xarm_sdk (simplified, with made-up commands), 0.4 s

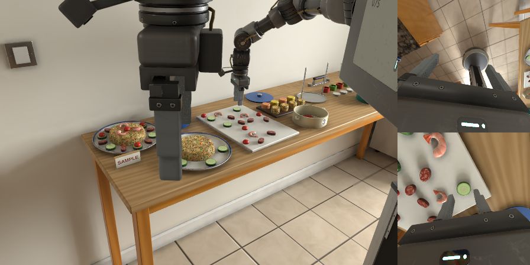R 356 -700 61, 1 0 -100, 28 -96 0, 46. L 514 369 441, 0 0 -100, 0 -100 0, 110. Camera 477 669 604, 4 -89 -46, -100 -5 1
right.set_servo_cartesian([355.9, -699.6, 61.5, 179.9, -0.3, 16.4])
right.set_gripper_position(353)
left.set_servo_cartesian([514.0, 369.3, 441.2, 180.0, 0.0, 0.0])
left.set_gripper_position(850)

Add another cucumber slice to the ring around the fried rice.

right.set_servo_cartesian([358.7, -699.4, 28.1, 180.1, 0.2, 16.5])
right.set_gripper_position(329)
left.set_servo_cartesian([514.2, 369.5, 441.0, 180.0, 0.0, 0.0])
